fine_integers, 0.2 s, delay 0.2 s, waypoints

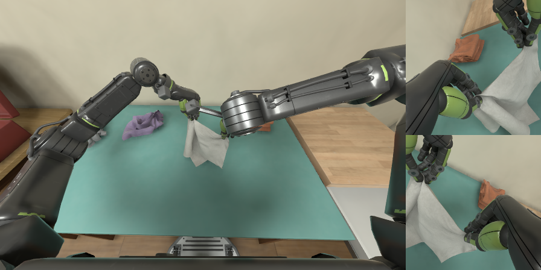R 416 -74 1027, 10 5 -99, 96 -28 8, 0, tips 15 38 126, 22 50 125, 3 47 126, -13 47 121, -28 49 110. L 506 40 1026, -4 -12 -99, -47 88 -8, 0, tips 17 -42 123, 21 -55 126, 4 -54 125, -13 -50 121, -27 -52 109. Base. Head 0 48. Camera 102 0 1370, 67 0 -74, 0 -100 0
41621,-7356,102718,24930,18767,1752,0,1491,3825,12557,2153,4985,12539,348,4738,12600,-1291,4716,12117,-2765,4890,10966,50646,3969,102554,7391,-29762,1571,0,1743,-4164,12292,2136,-5516,12561,403,-5381,12497,-1267,-4971,12134,-2738,-5163,10947,0,0,0,24,8357

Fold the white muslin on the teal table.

43520,-7639,103564,22790,21362,1906,0,1731,6075,11685,2010,4113,12147,442,4153,12223,-1289,4751,12114,-2768,4973,10964,50182,4948,103349,10573,-28931,1884,74,1715,-5469,11778,2058,-4590,12233,431,-4976,12301,-1267,-4872,12133,-2724,-5252,10947,4,-6,1,53,8355
